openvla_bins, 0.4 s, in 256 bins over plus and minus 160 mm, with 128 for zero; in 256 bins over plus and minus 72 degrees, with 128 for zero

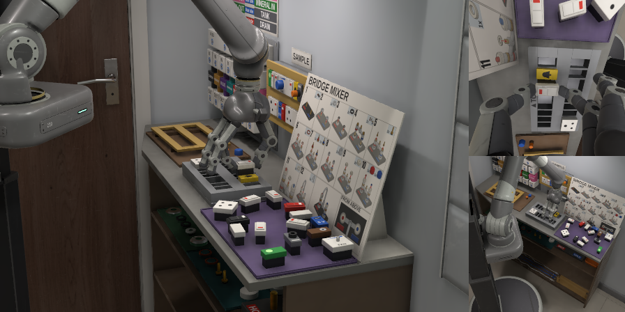R 26 12 1809, -3 96 29, -94 7 -32, 39, tips 0 -32 175, 30 95 176, 0 30 178, -30 95 177. Base. Camera 633, 0 -95 -30

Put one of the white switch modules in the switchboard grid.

128 141 132 128 128 128 40 128 128 128 128 128 128 128 128 128 128 128 128 128 128 128
